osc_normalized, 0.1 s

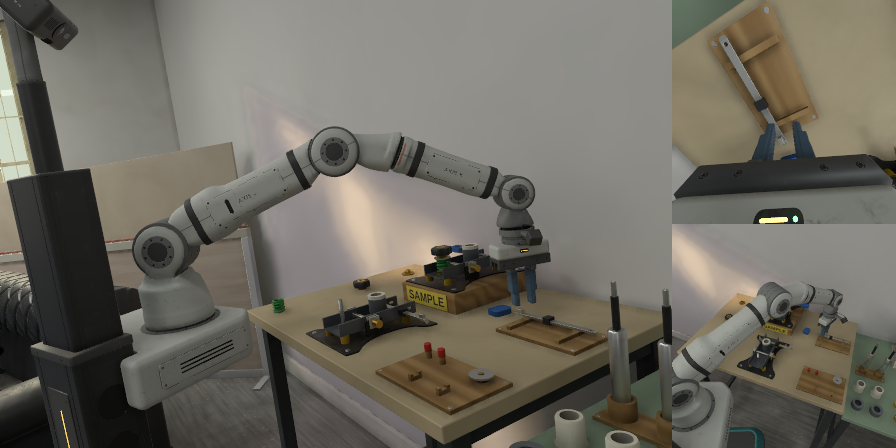R 496 -576 65, 0 0 -100, -71 70 0, 24. Base. Camera -552 -961 417, 77 63 -13, 61 -78 -14

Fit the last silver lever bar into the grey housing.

[0.016, -0.051, -0.004, 0.001, 0.000, 0.140, 0.56, 0.000, 0.000, 0.000]
